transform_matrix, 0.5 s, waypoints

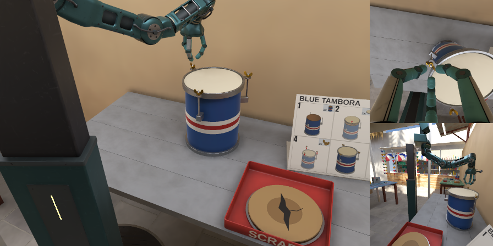R 504 -368 361, 0 1 -100, -72 -70 0, 22, tips 0 -19 153, 17 10 152, -17 10 152. Base. Camera -722 -416 831, 83 6 -55, 5 -100 -4
matrix: 0.695 -0.719 -0.001 0.504 -0.719 -0.695 0.006 -0.368 -0.005 -0.003 -1.000 0.361; gripper: 0.022; thumb: 0.000 -0.019 0.153; index: 0.017 0.010 0.152; middle: -0.017 0.010 0.152
base: 0.000 0.000 0.000

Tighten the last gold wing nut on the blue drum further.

matrix: 0.779 -0.627 -0.004 0.495 -0.627 -0.779 -0.003 -0.366 -0.001 0.005 -1.000 0.333; gripper: 0.021; thumb: 0.000 -0.018 0.153; index: 0.018 0.010 0.152; middle: -0.016 0.010 0.152
